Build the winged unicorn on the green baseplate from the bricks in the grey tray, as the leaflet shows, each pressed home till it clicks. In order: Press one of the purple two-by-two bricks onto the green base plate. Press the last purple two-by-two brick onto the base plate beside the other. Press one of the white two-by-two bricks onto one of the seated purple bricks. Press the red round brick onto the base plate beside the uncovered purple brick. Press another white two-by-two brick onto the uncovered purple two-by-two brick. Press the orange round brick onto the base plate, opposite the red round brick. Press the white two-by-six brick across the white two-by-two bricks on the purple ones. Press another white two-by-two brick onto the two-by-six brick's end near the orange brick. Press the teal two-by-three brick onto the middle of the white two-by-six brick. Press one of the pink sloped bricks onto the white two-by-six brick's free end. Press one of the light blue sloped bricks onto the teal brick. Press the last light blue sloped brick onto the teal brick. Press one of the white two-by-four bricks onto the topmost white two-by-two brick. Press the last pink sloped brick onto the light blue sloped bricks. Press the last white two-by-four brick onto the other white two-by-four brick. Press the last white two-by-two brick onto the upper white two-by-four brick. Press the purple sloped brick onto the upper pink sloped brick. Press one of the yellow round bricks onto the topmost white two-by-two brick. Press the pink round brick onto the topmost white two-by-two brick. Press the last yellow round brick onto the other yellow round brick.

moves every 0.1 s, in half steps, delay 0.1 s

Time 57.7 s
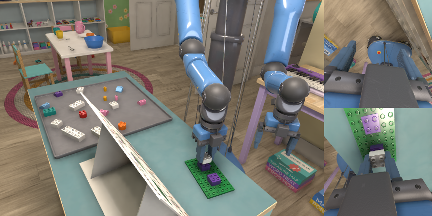C532 R540636392500600500406500465030e531572471 L600634404500600500404500529094e620594478

hold
hold
hold
R501506502
R501512502
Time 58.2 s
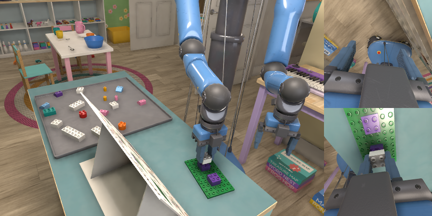C532 R540636392500600500406500465030e531572471 L600634404500600500404500529094e620594478

R502510499
R502508499
R500510500
R498510501
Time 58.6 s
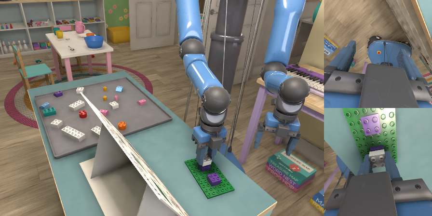C532 R540639392500600500406500465030e531572471 L600634404500600500404500529094e620594478

R498514501
R498520501
hold
hold
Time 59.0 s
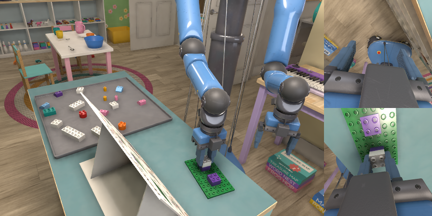C532 R540640392500600500406500465030e531571470 L600634404500600500404500529094e620594478

R498508501
R499502503500500500510
R499500503500500500509
hold
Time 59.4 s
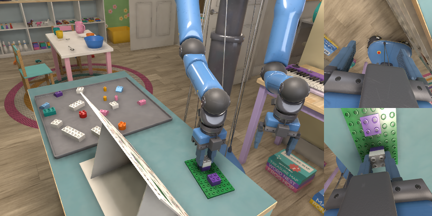C532 R540640392500600500406500465030e531572471 L600635404500600500404500529094e620594478

hold
R500500500
hold
R500494500
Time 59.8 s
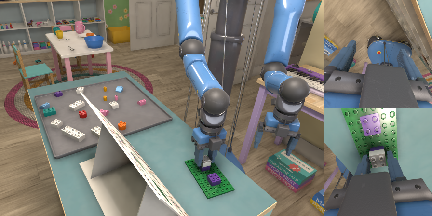C532 R540640392500600500406500465039e531572471 L600634404500600500404500529094e620594478

R500476500
R496454502
R479438513497496499500
R457436526495494498508
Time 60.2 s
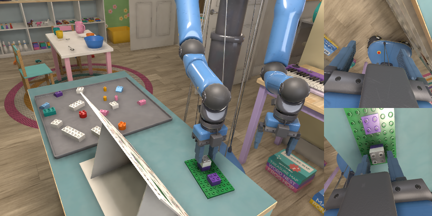C532 R539633392500600499407500464039e530574473 L600634403500600500404500529094e620594478

R432456541492494497500
R414480548492494497500
R407496553492494497500
R407502553492492497500
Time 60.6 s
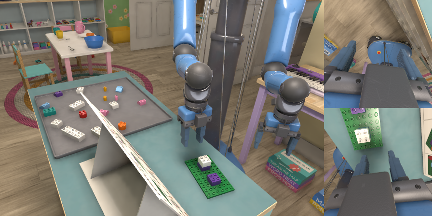C532 R526625400503600494408500461047e524581482 L600634404500600500404500529094e620594478

R407504553492492497500
R408504555494494496500
R410506554494494496500
R409506552492494497500
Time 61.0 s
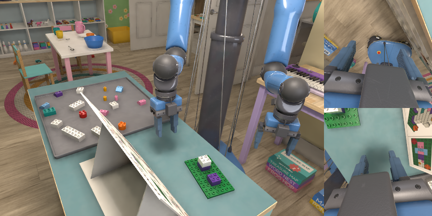C532 R503625413507599487411500455047e515589497 L600634404500600500404500529094e620594478

R409504552492494497500
R409504552492492497500
R411504551492492497500
R412504553492494497500
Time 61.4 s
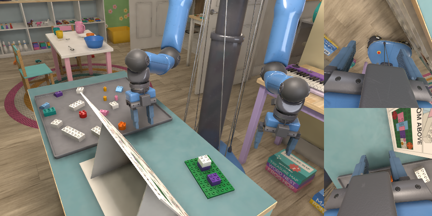C532 R485626423510598482413500451047e510591504 L600634404500600500404500529094e620594478

R410504554494494496500
R409504552494494496500
R409504552491494495500
R409504552491494495500
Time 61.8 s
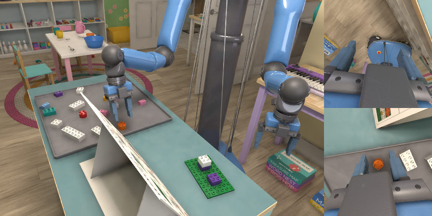C532 R462627437516596476416500446047e502592510 L600634404500600500404500529094e620594478

R409502552494492496500
R409502552494492496500
R409504552494494496500
R412506553494494496500
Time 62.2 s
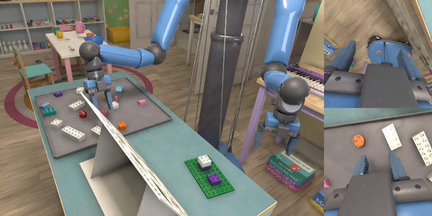C532 R442628448521594472419500441047e491589511 L600634404500600500404500529094e620594478

R417508551492494497500
R424512546494494496500
R443520534497496497500
R465524521497498499500
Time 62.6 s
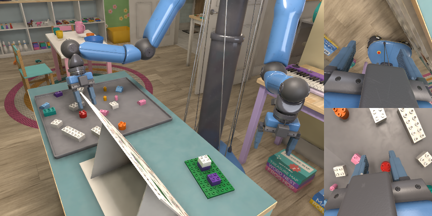C532 R426630458526591468422500437047e482584513 L600634404500600500404500529094e620594478

R486516508
hold
R500498500500500500500
hold
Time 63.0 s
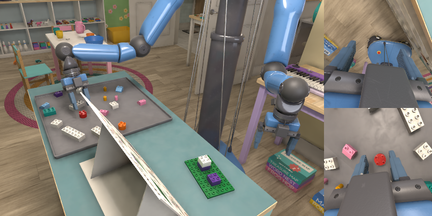C532 R421634461527591467423500437047e478582513 L600634404500600500404500529094e620594478

hold
hold
R500522500
R499542498
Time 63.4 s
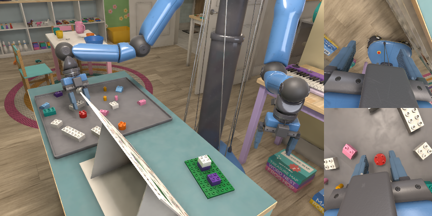C532 R421636461527591467423500437047e478582513 L600634404500600500404500529094e620594478

R499546498
R498536501
R498520501
R500506500
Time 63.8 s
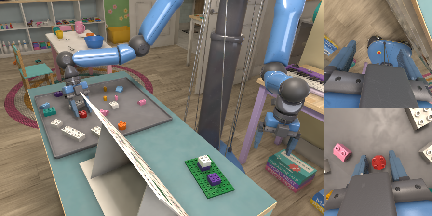C532 R421643461527591467423500436047e477582513 L600634404500600500404500529094e620594478

hold
R501500502500500500460
R500498500500500500460
R500498500500500500460
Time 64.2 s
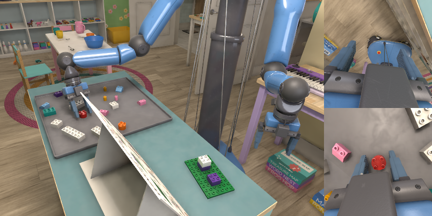C532 R421644461527591467423500437047e477582513 L600634404500600500404500529094e620594478

hold
R500500500500500500468
hold
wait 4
R501478502
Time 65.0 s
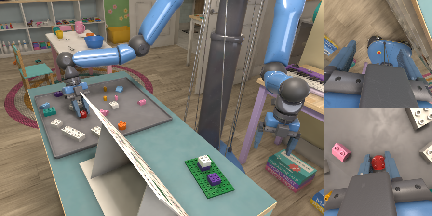C532 R421643461527591467423500437030e477582513 L600634404500600500404500529094e620594478

R506454500
R532450489500502500500
R564458476500504500500
R587472469500504500500
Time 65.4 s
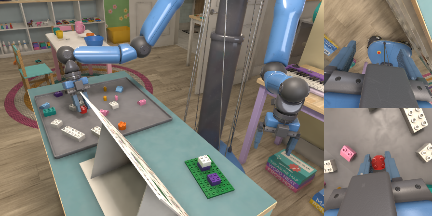C532 R425635459526591467422500438030e484586514 L600634404500600500404500529094e620594478

R598484464499504498500
R600492459499506498500
R599496457499506498500
R597496458499506498500
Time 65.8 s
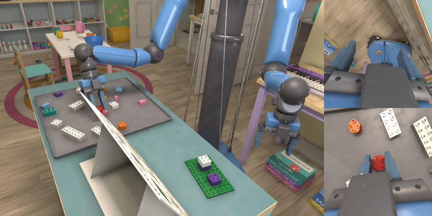C532 R447632451525591466419500441030e499592516 L600634404500600500404500529094e620594478

R597496456500506500500
R595496453500506500500
R595496453499506498500
R594494449497506499500
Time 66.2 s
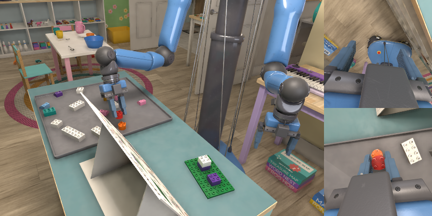C532 R468631440523591465417500445030e509595518 L600634404500600500404500529094e620594478

R591496448
R590496446499504498500
R590496446499506498500
R590494444500506500500
